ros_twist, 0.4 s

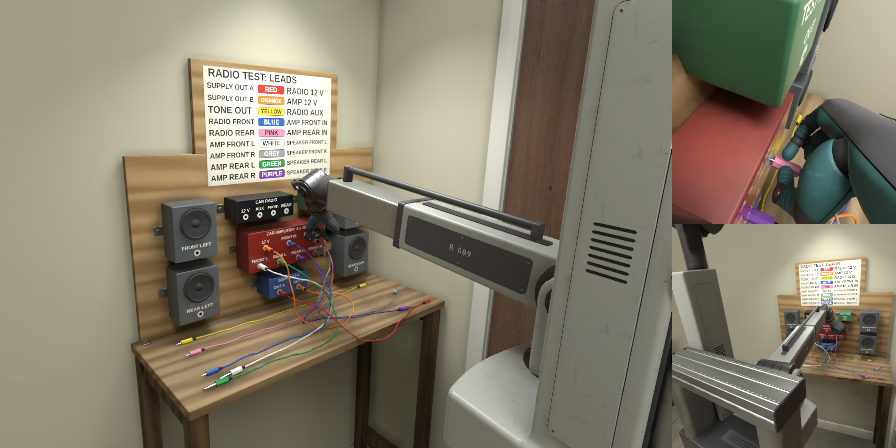R 850 41 1055, 39 23 -89, 19 -97 -17, 0, tips 13 38 105, 19 57 103, 7 33 70, -8 29 64, -17 31 56. Base. Camera -273 644 1419, 83 -50 -24, -51 -86 2

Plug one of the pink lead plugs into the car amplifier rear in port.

twist: {linear: {x: 0.001, y: 0.000, z: -0.001}, angular: {x: 0.00, y: 0.00, z: 0.00}}
gripper: {position: 0.000}
thumb: {thumb_x: 0.002, thumb_y: -0.011, thumb_z: 0.000}
index: {index_x: 0.000, index_y: 0.008, index_z: 0.003}
middle: {middle_x: 0.000, middle_y: 0.000, middle_z: 0.000}
ring: {ring_x: 0.000, ring_y: 0.000, ring_z: 0.000}
little: {little_x: 0.000, little_y: 0.000, little_z: 0.000}
cmd_vel: {linear: {x: 0.000, y: 0.000}, angular: {z: 0.000}}
